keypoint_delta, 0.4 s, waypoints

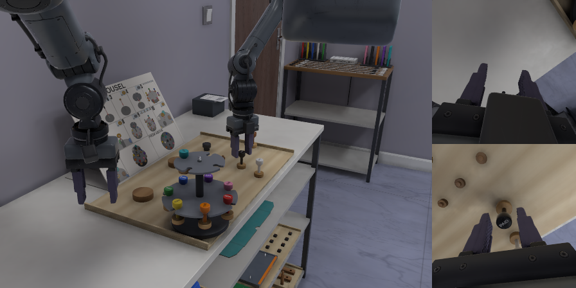R 87 535 1233, 0 100 0, 86 0 51, 41. L -240 418 736, 0 100 0, 100 0 8, 53. Base. Camera 1420, 0 38 92, 100 0 0

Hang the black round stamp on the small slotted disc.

R500500500534499520465499480 B500500500
